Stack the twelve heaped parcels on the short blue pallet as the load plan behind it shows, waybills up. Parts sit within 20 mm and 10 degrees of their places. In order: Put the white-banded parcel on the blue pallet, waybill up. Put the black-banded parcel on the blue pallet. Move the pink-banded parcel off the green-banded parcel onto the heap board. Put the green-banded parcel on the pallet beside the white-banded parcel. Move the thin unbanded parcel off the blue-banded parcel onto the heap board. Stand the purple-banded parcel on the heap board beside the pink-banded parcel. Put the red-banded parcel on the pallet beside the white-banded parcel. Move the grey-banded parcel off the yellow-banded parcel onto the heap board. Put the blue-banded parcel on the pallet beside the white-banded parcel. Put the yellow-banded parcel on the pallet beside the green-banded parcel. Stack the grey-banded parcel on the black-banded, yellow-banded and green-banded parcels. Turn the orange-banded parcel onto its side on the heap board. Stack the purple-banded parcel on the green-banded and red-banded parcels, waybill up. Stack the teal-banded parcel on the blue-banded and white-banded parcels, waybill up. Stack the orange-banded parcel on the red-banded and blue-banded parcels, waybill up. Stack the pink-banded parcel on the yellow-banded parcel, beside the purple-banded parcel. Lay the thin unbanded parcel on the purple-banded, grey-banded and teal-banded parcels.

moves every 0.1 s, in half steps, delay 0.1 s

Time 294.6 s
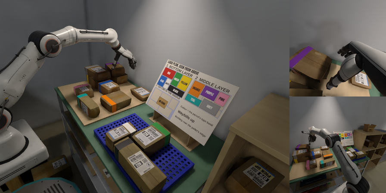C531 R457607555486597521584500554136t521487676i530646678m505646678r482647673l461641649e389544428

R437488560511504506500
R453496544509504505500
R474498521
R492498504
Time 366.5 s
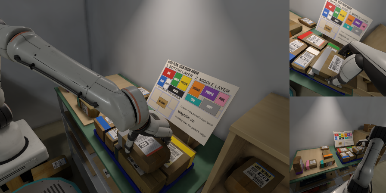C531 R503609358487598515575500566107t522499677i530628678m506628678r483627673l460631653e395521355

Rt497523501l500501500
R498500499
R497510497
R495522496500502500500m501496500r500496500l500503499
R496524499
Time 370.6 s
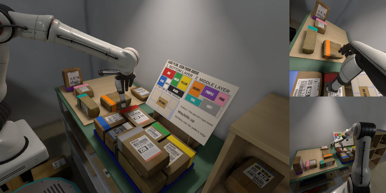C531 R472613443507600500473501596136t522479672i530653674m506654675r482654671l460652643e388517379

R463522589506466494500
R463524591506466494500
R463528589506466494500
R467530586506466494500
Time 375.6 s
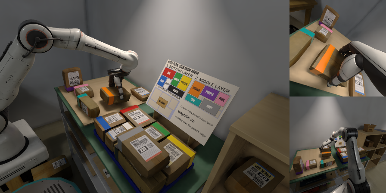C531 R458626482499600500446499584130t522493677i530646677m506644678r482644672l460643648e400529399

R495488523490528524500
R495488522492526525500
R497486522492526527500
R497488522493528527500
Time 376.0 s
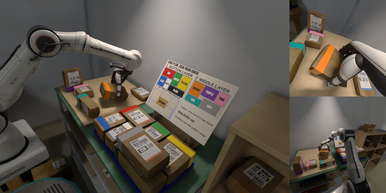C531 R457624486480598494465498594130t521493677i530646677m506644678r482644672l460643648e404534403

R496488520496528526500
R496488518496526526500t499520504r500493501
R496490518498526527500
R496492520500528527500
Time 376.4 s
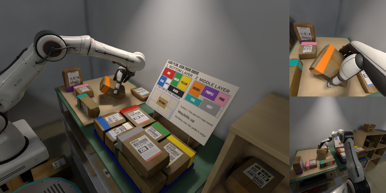C531 R455621491459591496485497599133t521491677i530646677m505644678r482644672l460643648e408538405

R496492518500528527500i500491503r500495501
R495490515502528526500
R495490515504528526500
R493490517504528526500t500523504i499488503m501493501
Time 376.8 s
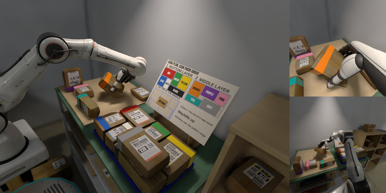C531 R453619496442581507507496600134t521490677i530648677m505644678r482644672l460643648e410540405

R493492517504528526500
R493492515507526525500
R493492515509528526500
R493492515509528524500
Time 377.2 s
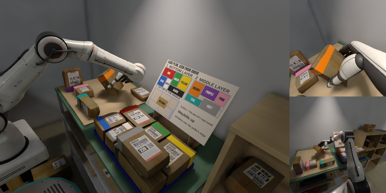C531 R451617501430567523528496596132t521491677i530647677m505644678r482644672l460643648e410539403

R491492514509528524500
R489492513511528524500
R489494513511528524500
R489494513513528525500
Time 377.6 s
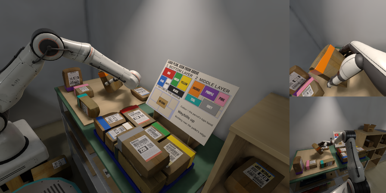C531 R450615506426551543548496588132t521491677i530647677m505644678r482644672l460643648e408536401

R489492515514526523500t502521504r500494501
R487494515514528521500
R486494517516528522500
R487496515517526520500
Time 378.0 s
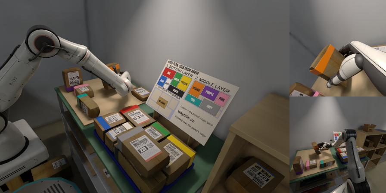C531 R447614510429533563566497575133t522491677i530647677m505644678r482643672l460643648e405534400

R490512512515522517500
R491534508513518512500
R494564505506510508500
R497580501
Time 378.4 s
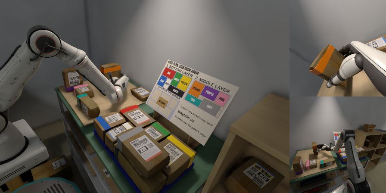C531 R446618514437518576577498564133t522491677i530647677m505644678r482643672l460643648e405534403

R499570497
R499544497t500516503i500493502m501495500r501496501
R499518497t500505501i500498501m500498500r500499500
Rt499499500i500501500m500501500r500501500
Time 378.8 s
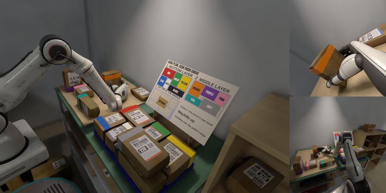C531 R446631514437517576577498564133t523491677i530647677m505644678r482643673l460643648e411542407

Rt498498499m500501500r500502500l500501499
Rt499498499i500499500m500502500r500502500l500502499
Rt499499500i499500500m500502500r500502500l500503499
Rt499497499i500502499m500504499r500504500l500503498
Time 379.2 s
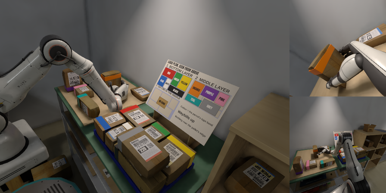C531 R446631514437517576577498564136t522487676i530649677m505646678r482646672l460645647e411543408

R496500499500500500500t499497499l500502499
Ri500503499m500502500
Rt500499500
Rt500501500
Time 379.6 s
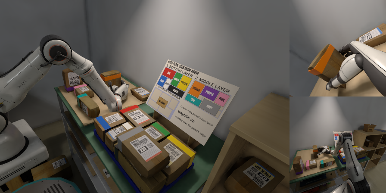C531 R446631514438517576577498564136t522484675i530651676m505649678r482649672l460646646e411543408

Rt500501500r500502500l500501499
Rt500499499i500499500m500501499r500502499l500501499
Ri500498500l500502499
Rt500498500i500498501
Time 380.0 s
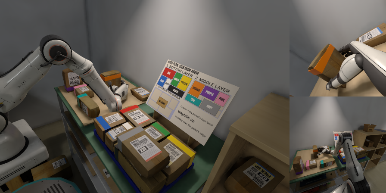C531 R446631514437517576577499564136t522484675i530652676m505650677r482651672l461644647e411543408

hold
Rr501500500
R499494497
R499470497
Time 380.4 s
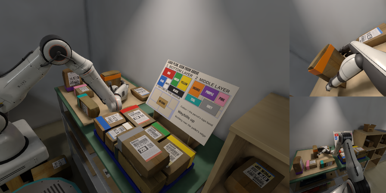C531 R446631514437517576577499564136t522483675i530651676m505650677r482651672l460648645e411543408

R498442499
R498416499
R498402499
R501392498
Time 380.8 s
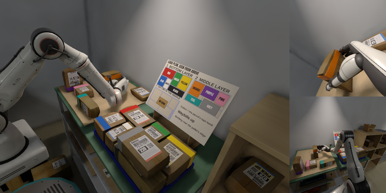C531 R446618514438517576577499563136t522483675i530651676m505650677r482651672l460648645e406536404

R498390499
R492396498
R482400496
R453424489
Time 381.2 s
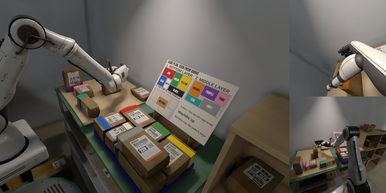C531 R445595514438518576577499563136t522483675i530650676m505650677r482651672l460648645e396526397

R423450484t500502501i500497501m500498501r500499501l500498501
R403472482500498500500t500504501m501500500r500497501
R397488482t500509502i500495501m500499500
R395498481t500503501i501500500
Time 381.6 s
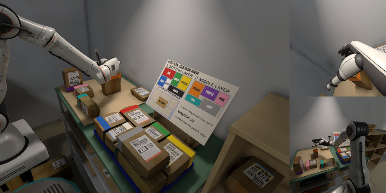C531 R428585511438518576577499563136t522486675i530648677m506649677r483649672l461644648e381517389

R395500480t500499500i500501500m500498501
R395504480499496502500
R397514480
R409542482
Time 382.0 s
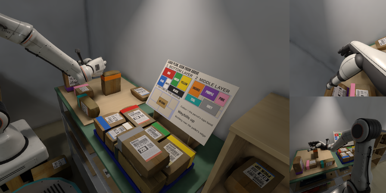C531 R405586507437518576577500564136t522487676i530648677m506648678r483649672l461643648e368513381

R429566486t500499500
R443584488
R451590489
R461582490
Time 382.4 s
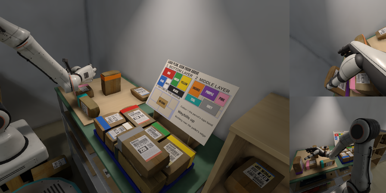C531 R390601504437518576577499564136t522486676i530648677m506648678r483648672l461643648e366513382

R475562494
R487534496
R497510497
hold
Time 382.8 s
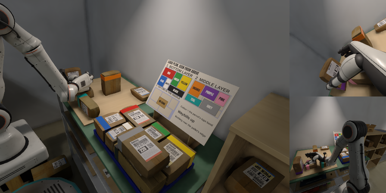C531 R385612503437517575576499564136t522485676i530648677m506648678r483648672l461643648e373516393

hold
hold
hold
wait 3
R487502515
